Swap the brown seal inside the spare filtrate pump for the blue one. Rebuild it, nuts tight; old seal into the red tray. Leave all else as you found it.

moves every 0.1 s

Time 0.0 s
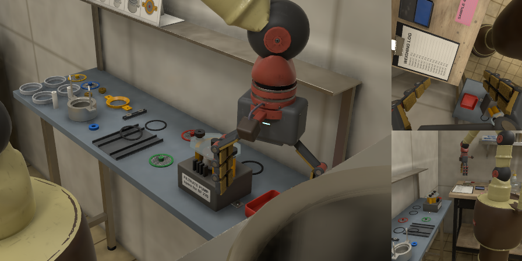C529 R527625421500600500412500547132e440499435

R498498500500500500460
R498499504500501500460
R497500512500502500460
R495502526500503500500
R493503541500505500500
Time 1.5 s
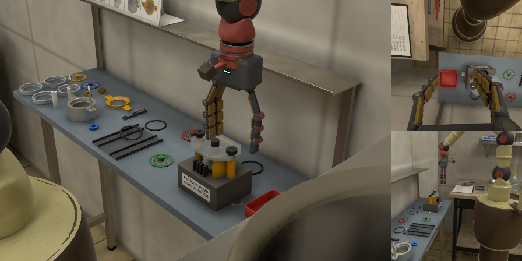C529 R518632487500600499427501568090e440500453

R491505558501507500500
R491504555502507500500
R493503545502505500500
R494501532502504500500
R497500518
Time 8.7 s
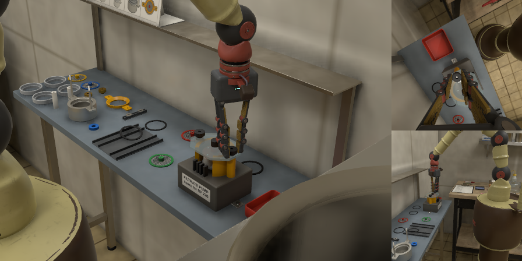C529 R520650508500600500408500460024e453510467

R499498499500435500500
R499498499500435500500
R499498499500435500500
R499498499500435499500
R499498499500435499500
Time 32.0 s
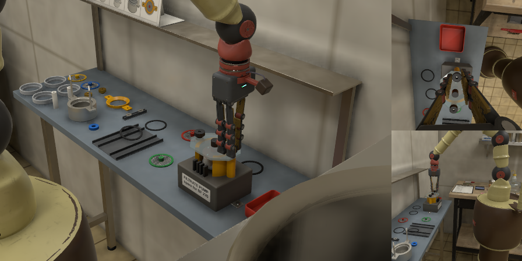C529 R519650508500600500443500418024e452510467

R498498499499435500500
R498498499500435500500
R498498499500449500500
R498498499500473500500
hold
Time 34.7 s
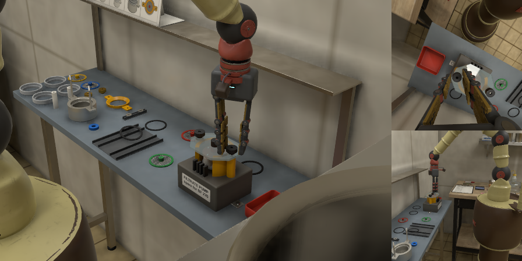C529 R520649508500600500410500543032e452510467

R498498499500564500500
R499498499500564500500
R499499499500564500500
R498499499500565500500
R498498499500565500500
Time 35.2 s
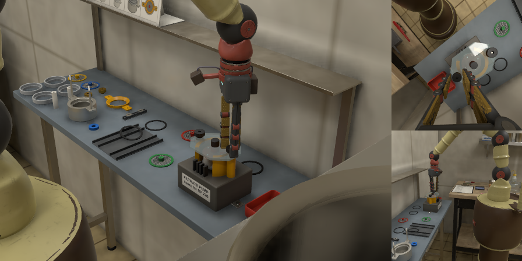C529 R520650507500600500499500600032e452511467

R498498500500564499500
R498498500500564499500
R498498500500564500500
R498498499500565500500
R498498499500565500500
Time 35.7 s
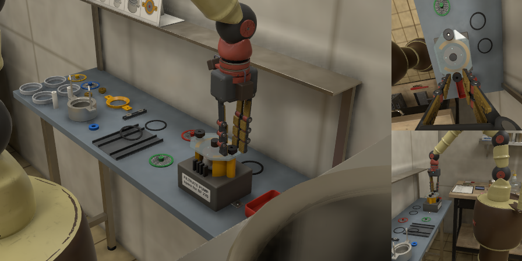C529 R519649508500600500590501544032e452510467

R498499500500565499500
R498498500500564499500
R498498500500564499500
R499498500501560500500
R499499500501540500500
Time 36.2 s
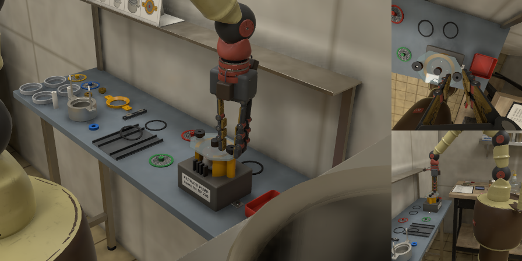C529 R519649508500600500586500448032e451510467

R499499500500517500500
hold
hold
hold
R499498499500500500490
Re505496503
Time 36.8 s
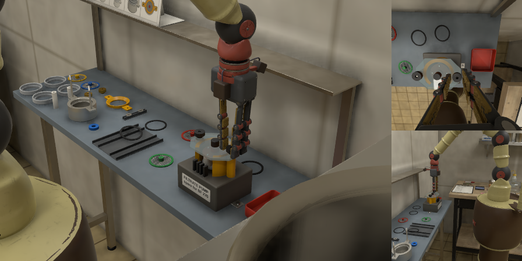C529 R519650508500600500570500429032e452511467

hold
hold
hold
hold
hold
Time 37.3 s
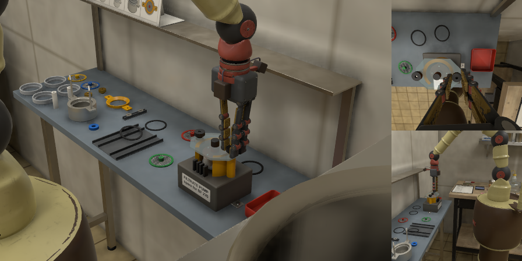C529 R519650508500600500570500429024e452510467

hold
R498498500500486500500
R498498499500463500500
R498498499500445500500
R498498499500438500500
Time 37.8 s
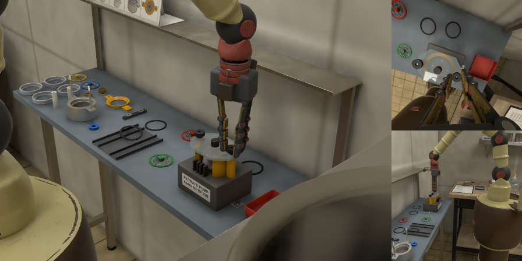C529 R519650508500600500589500454024e452510467

R498498499500436500500
R498498499500436500500
R498498499500437500500
R498498499500437500500
R498498499500436500500
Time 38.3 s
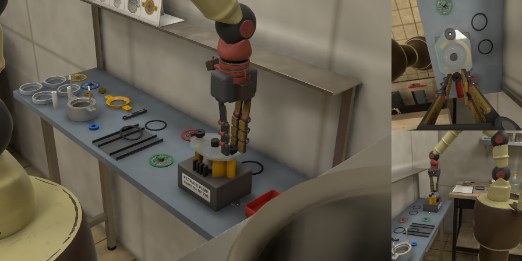C529 R520649508500600500575500566024e452510467

R498498499500436500500
R498498499500437500500
R499499499500437501500
R499499499499437501500
R499499500499437500500
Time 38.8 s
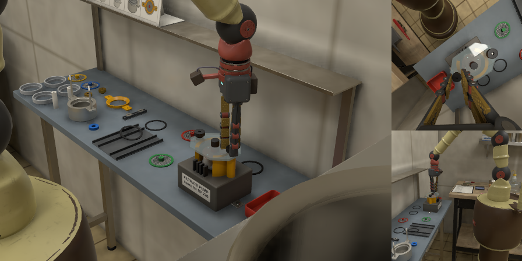C529 R520649508500600500475500597024e452510467

R498497500500450500500
R498495499500473500500
R499494499
R498493499500499500500
hold
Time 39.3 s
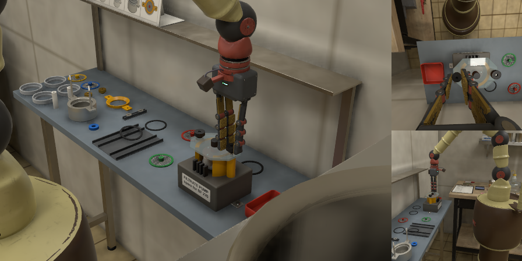C529 R520648508500600500434500575024e451509467

R499496499
hold
R499498500
hold
hold
hold
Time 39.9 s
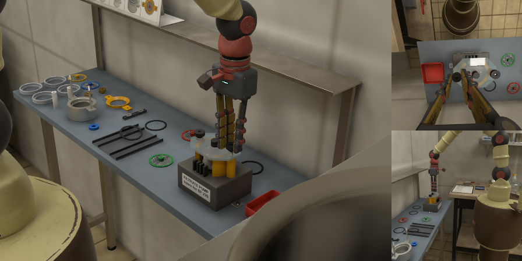C529 R520648508500600500434500575024e451509467

R499494500500500500494
R498490499
R491489495
R482491489
R471496482e483488491
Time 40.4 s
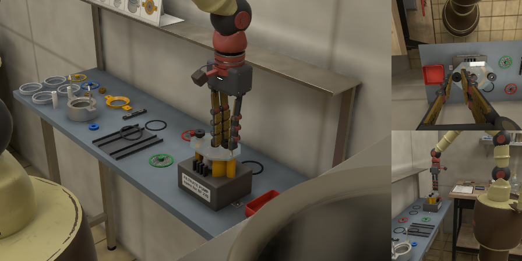C529 R515644505500600500434500575024e448507464

R465500478
R466504479
R472508484
R480519489
R486532491
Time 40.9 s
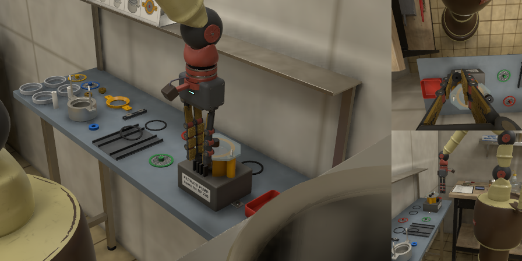C529 R502650497500600500434500575024e440503460

R492543494
R494548496
R495550497
R496547497
R498540498
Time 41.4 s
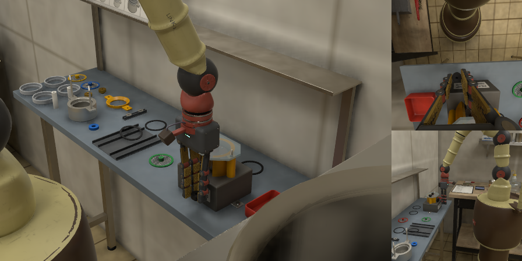C529 R500672495499600499434500575024e453514467

R499530499
R499519500
R499510499
hold
hold
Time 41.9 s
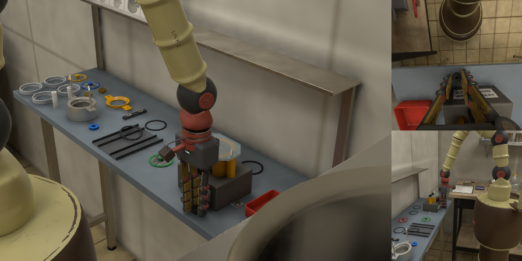C529 R500682495500600500434500575024e459519471

hold
R499500500500500500511
hold
hold
hold
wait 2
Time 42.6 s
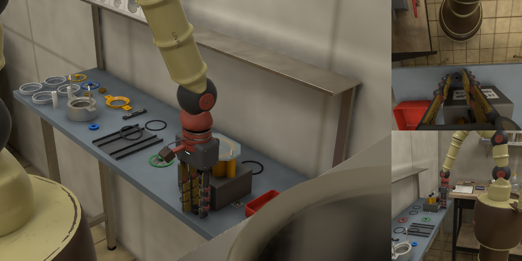C529 R500683495500600500434500575031e459520471

hold
hold
R498495499
R498490499
R499478500500504499500
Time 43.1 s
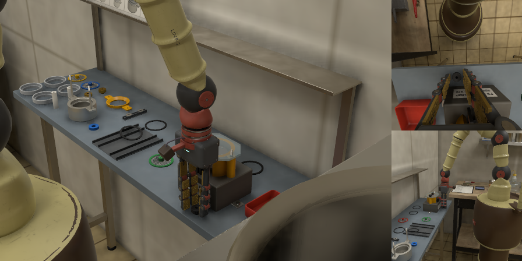C529 R499681495500600500434500575035e458519470

R499464500500510500500
R499451500500522500500
R498444500500537500500
R499440501500548500500
R499439502500554501500
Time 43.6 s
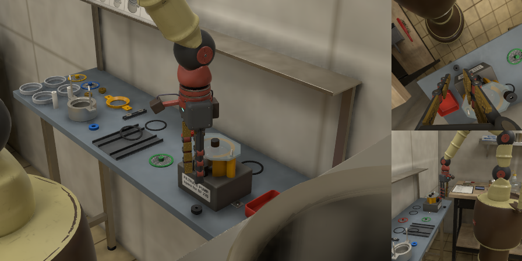C529 R499655495501600500484500599035e443506462

R499439504500555501500
R499439506500555501500
R499443509500555501500
R499449513500555501500
R500465519500555501500
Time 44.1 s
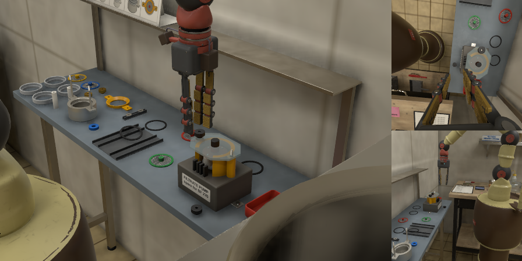C529 R499628500501600500571499570035e428498454

R501485526500556501500
R501504535500555501500
R503514545500555500500
R503521549500554500500
R502528547501554500500
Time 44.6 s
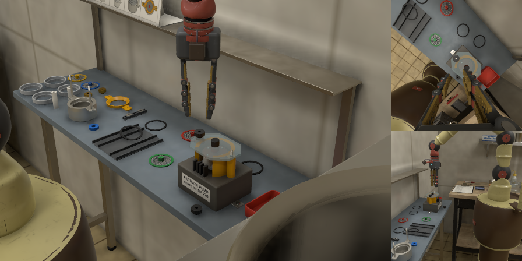C529 R501633520500600499599500483035e435501464

R501535535501546499500
R500540520501534499500
R499537508502520499500
R499527501
R499514498
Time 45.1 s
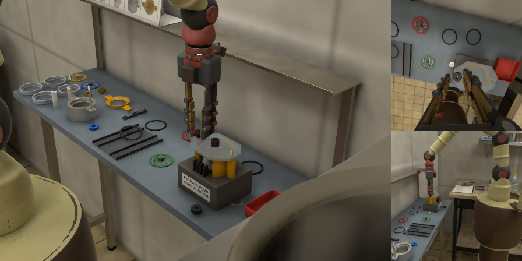C529 R501650529500600500583500444035e444509475

hold
R500499499500500500500
hold
hold
R499499499
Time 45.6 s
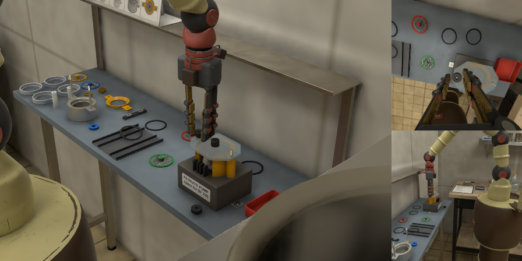C529 R501650529500600500583500444035e445509476

hold
hold
hold
R499499499
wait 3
R499498499500500500480
hold
hold
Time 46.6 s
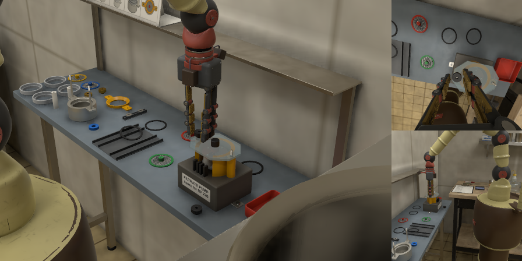C529 R501651528500600500583500444033e445509476

hold
hold
hold
hold
hold
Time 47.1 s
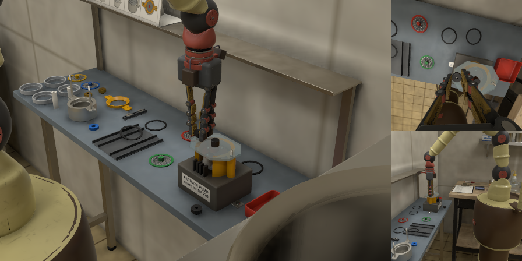C529 R501651528500600500583500444024e445509476

R499498499500496500500
R499498499500475500500
R499498499500452500500
R499498499500438500500
R499498499500436500500
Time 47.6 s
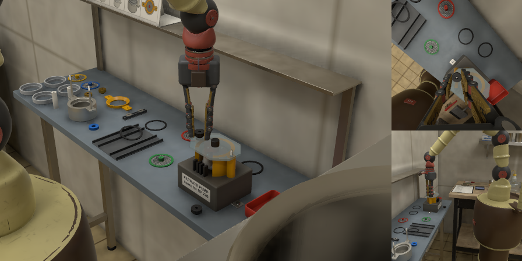C529 R501651528500600500600500506024e445509476

R499498499500435500500
R499498499500435500500
R499498499500435500500
R499498499500435500500
R499498499500435500500
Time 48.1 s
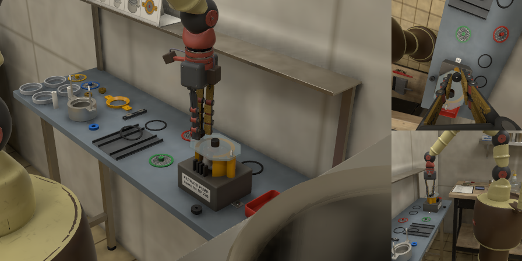C529 R502651528500600500538500593024e445509475

R499498499499435500500
R499498499499436500500
R499498499499436500500
R499498499499435500500
R499498499499435500500
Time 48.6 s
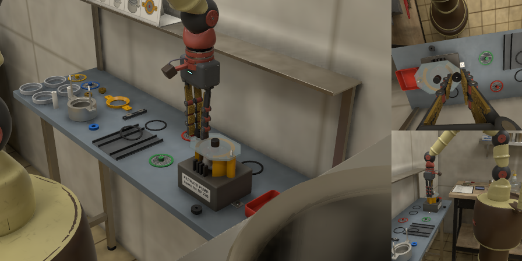C529 R502651528500600500433500574024e445509475

R499498498499435500500
R499498498499435500500
R499498499499435500500
R499498499499435500500
R499498499499435500500
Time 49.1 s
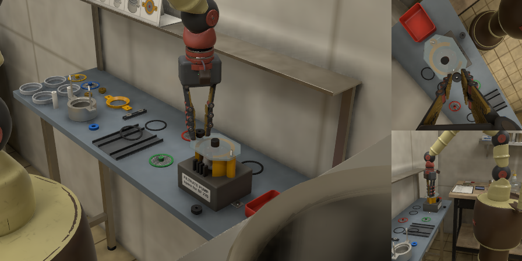C529 R501650529500600500404500472024e445509476

R499498499500435500500
R499498499500435500500
R499498499500435500500
R499498499500435499500
R499498499500435499500
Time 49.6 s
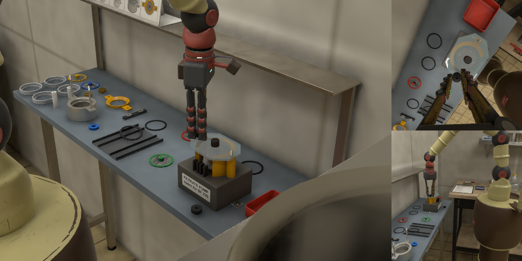C529 R501650528500600500484500401024e445509476

R499498499500435500500
R499498499500440500500
R499498499500460500500
hold
hold
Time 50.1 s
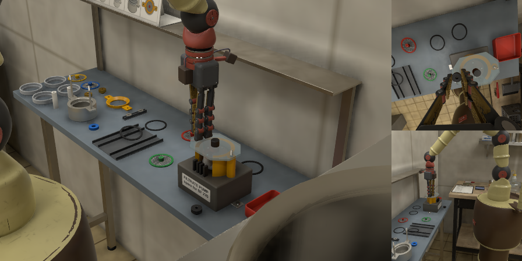C529 R501650528500600500550500414024e445509476

R499498499
hold
R499498499500500500510
R499498499500500500508
hold
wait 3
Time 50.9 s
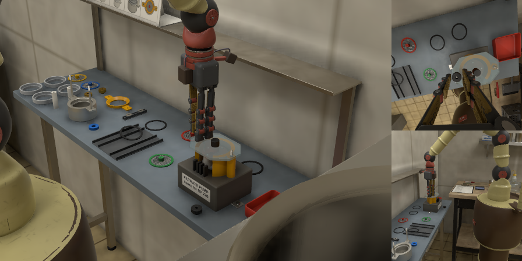C529 R501650528500600500550500414032e445509475

R499499499500513500500
R499499500500537499500
R500498500500556499500
R500498499500564500500
R500498499500565500500
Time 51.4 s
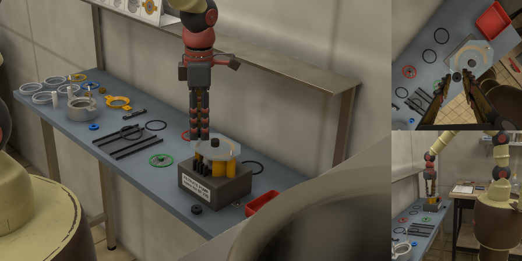C529 R501650528500600500499500400032e445509475

R499499499500565500500
R499498500500565500500
R499498499500565500500
R500498499500565500500
R500499499500565499500
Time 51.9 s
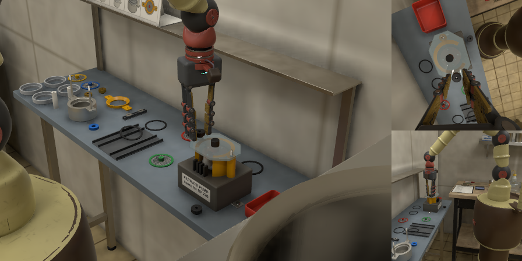C529 R501650528500600500409500458032e445509476

R500499499500565499500
R499499499501564500500
R499498499501564500500
R499498498500565500500
R499498499500565500500
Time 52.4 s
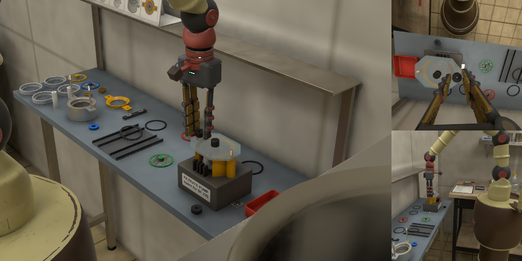C529 R501650528500600500430500572032e445509475

R499499499500565500500
R499499499500565500500
R499498499500565500500
R499498499501564500500
R499498499501564500500
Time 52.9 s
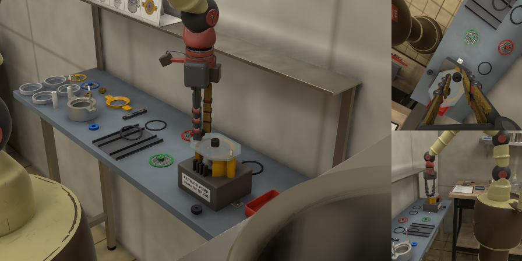C529 R501650528500600500535500594032e445509475

R498499499500565500500
R499498499500565500500
R499498500500565500500
R499498499500565499500
R499499500500565500500
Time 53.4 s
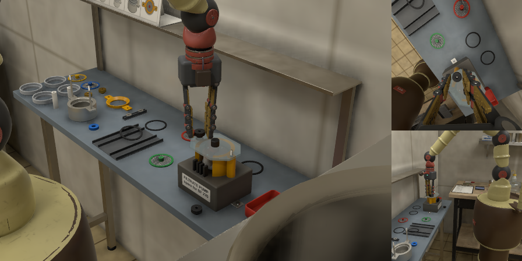C529 R501650528500600500600500509032e445509475

R499499500500564500500
R499499500500551500500
R499498499500527499500
R499498499
R499498499500501500500
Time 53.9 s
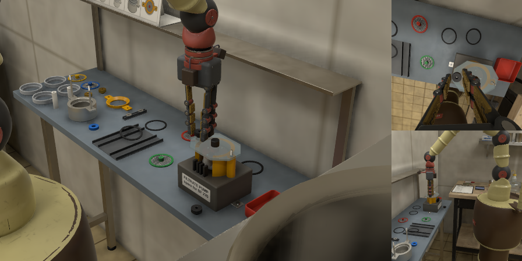C529 R501650528500600500583500444032e444509475

hold
hold
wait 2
R499498499500500500490
hold
hold
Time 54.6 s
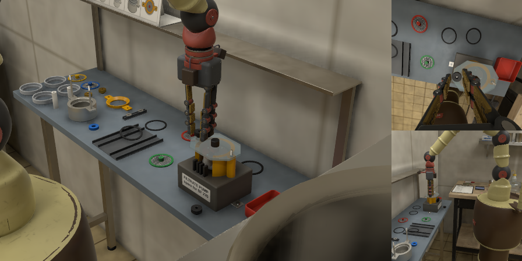C529 R501650528500600499583500444032e445509475

hold
hold
hold
R499499499501486500500
R499498499501462500500
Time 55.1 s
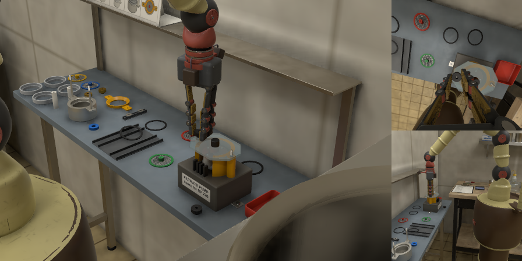C529 R501650528500600500589500454025e445509475

R499498499500444500500
R499498499500436500500
R499498499500435500500
R499498499500435500500
R499498499500435500500
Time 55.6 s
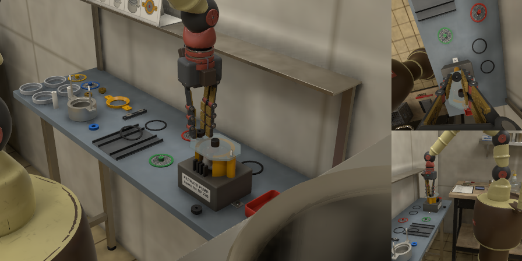C529 R502650528500600500581500558025e445509475

R499498499500435500500
R498498499500435500500
R498498499500435500500
R498498499500435500500
R498498499499436500500
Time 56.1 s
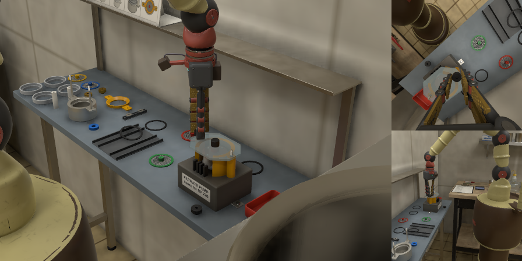C529 R502650528501600500483500599025e444509475

R498498498499436500500
R498498498499435501500
R498498498499435501500
R498498498499435500500
R498498498500435500500
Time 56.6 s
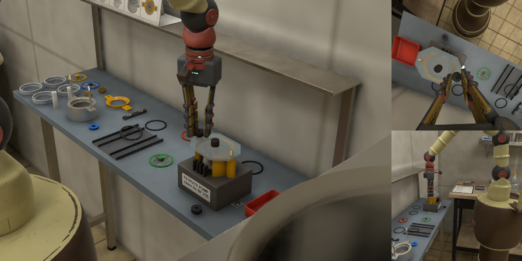C529 R502650529501600500404500527025e444509475

R499498498499435500500
R499498498499435500500
R499498498499435500500
R499498498499435500500
R499498498499435500500
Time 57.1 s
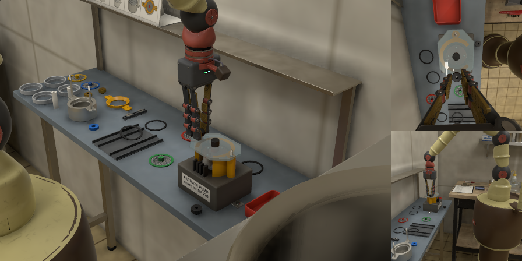C529 R501650529500600500434500425025e444509475

R499498498499435500500
R499498498500435500500
R500498498500435500500
R500498498500436500500
R500498499499449500500
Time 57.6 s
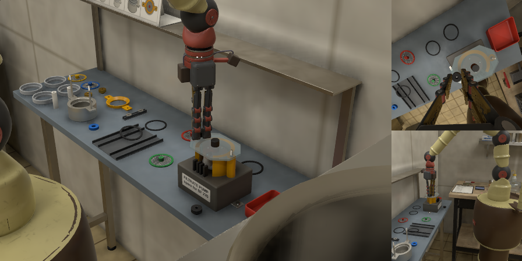C529 R501650528500600500528500404025e444509475

R499498499500472500500
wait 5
R500498500
hold
hold
R500498500500500499507
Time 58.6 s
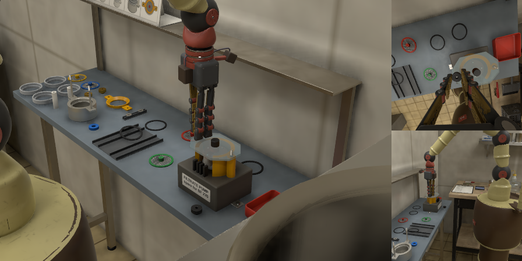C529 R501650528500600500551500414025e445509475

hold
hold
hold
hold
hold
